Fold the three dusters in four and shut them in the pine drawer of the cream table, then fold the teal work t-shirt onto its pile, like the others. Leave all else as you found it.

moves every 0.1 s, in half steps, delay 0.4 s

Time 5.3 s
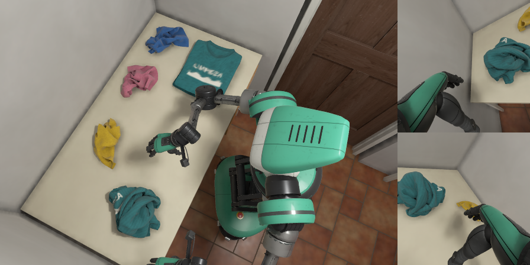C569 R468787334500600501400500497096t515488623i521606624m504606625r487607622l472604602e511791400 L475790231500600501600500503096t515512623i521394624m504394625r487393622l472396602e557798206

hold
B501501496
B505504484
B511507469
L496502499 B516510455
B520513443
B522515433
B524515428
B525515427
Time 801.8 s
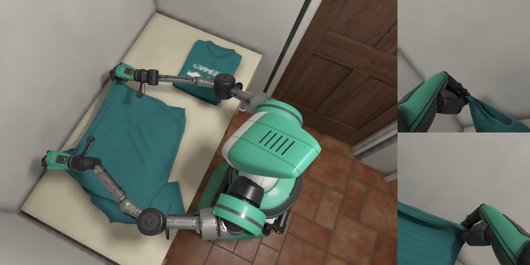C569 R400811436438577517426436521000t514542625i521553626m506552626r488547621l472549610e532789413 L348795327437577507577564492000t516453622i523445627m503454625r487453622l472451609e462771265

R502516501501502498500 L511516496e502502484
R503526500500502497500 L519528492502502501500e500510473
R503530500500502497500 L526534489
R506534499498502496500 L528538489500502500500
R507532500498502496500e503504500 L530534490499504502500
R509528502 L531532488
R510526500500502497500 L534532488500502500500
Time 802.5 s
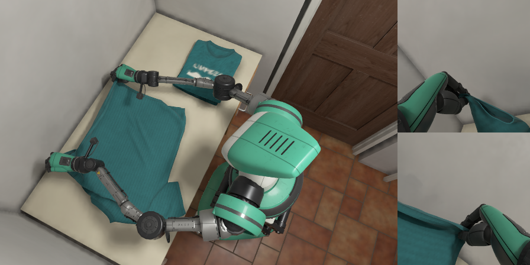C569 R400815436439577518426437522000t514542625i521553626m506552626r488547621l472549610e532791413 L351799326436577508576564492000t516453622i523445627m503454625r487453622l472451609e462772262

R510524497499502494500 L536528489501504498500
R511522498499500494500 L536526489
R514520498499500494500 L537522488501504498500
R518520496499502494500 L540522487500504497500
R519518494498502496500 L541520486500504497500e511498466
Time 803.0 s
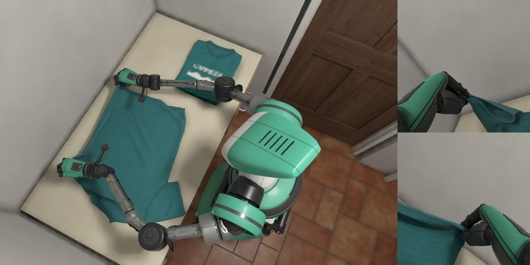C569 R402823436442580518424440524000t514542625i521553626m506552626r488547621l472549610e533793412 L360808323436576509576564490000t516453622i523445627m503454625r487453622l472451609e463776252

R521518496496502495500 L541522486500504497500e511500468
R521516496498500493500 L541522486500504497500e511500468
R520514493499500494500 L540524487500504497500
R521516496499502494500 L538522489500504497500
R519512494498500496500 L537522488499502494500
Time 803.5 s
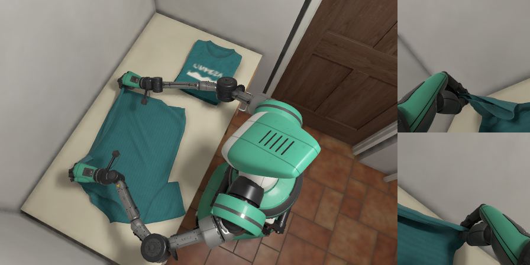C569 R406828435446582518422443525000t514542625i521553626m506552626r488547621l472549610e536796414 L369814320438577511576563487000t516453622i523445627m503454625r487453622l472451609e466778243

R521512496498500496500 L537526488499502494500
R522512494 L536526489499504494500
R522512494498502496500 L536526489499504494500
R522510494 L536528489499502494500
R520512493498500496500 L536528489499502494500
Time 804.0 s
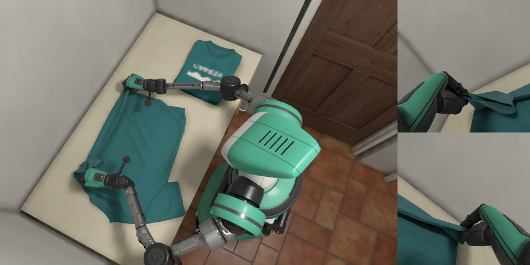C569 R412833434450585517419448526000t514542625i521553626m506552626r488547621l472549610e540798416 L380821317441580512578561485000t516452622i523445627m503454625r487453622l472451609e469779235

R522510494 L537528490498504493500
R523510492500500497500 L536528489
R523508492501502496500 L534530491498502496500e507498488
R518506493498502496500 L528526493499502494500
R514504495 L519516494
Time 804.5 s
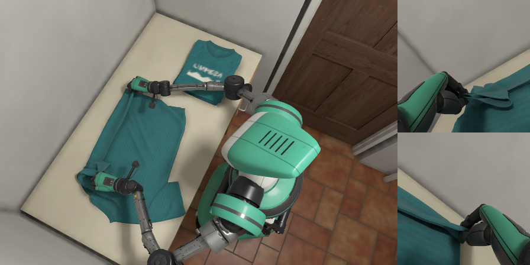C569 R418836432453587516418450528000t514542625i521553626m506552626r488547621l472549610e545801419 L390829314445582513580557482000t516452622i523445627m503454625r487453622l472451609e472780230

R507502498
R503500500 L503502500
hold
R500498500501500498500
R500498500
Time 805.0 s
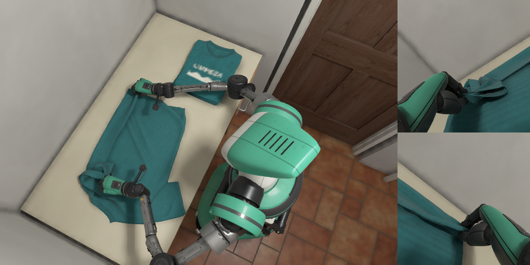C569 R423838430455588515417453529000t514542625i521553626m506552626r488547621l472549610e549803421 L397835312448584513582554480000t516452622i523445627m503454625r487453622l472451609e474781226

hold
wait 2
R501500498 L510500497500496500500
L520500497498488499500
R504502498 L529500494500480497500
R504502498 L538498493500476497500
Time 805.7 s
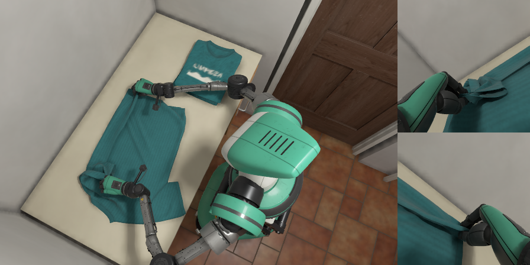C569 R423838430456588516417453529000t514542625i521553626m506552626r488547621l472549610e550803421 L397835312448585513582553480000t516452622i523445627m503454625r487453622l472451609e475781226

R502504497 L540500490500472497500
R502502497 L542500491500472497500
R504504495 L542500491500472497500
L539500492500472497500
R502502497497498500500 L532502494500476497500
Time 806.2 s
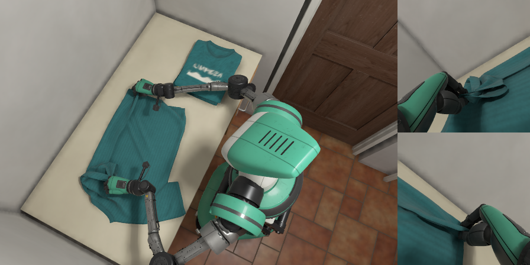C569 R423839430456588516417453529000t514542625i521553626m506552626r488547621l472549610e550803421 L403835311448585506585552491000t516452622i523445627m503454625r487453622l472451609e474782227

R502502497 L524500495498484499500
R501500498500500500500 L512500497498492499500
hold
hold
R500500500
